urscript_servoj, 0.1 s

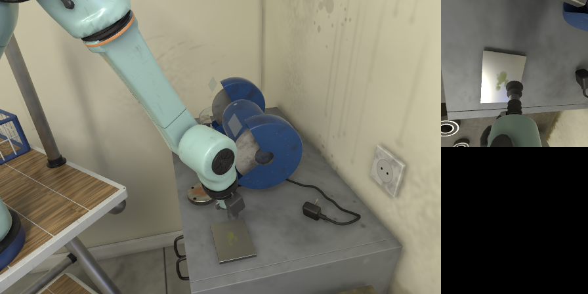R joints -26 37 25 125 -31 9 95, 634 289 60, 4 28 -96, 34 90 27, 40. Camera 911 -131 542, -49 70 -52, 83 55 -6
servoj([-0.4482, 0.6376, 0.4316, 2.1824, -0.5447, 0.1574, 1.6542])
rq_move(0)

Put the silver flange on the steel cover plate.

servoj([-0.6311, 0.5958, 0.3500, 2.2376, -0.5620, 0.2316, 1.7492])
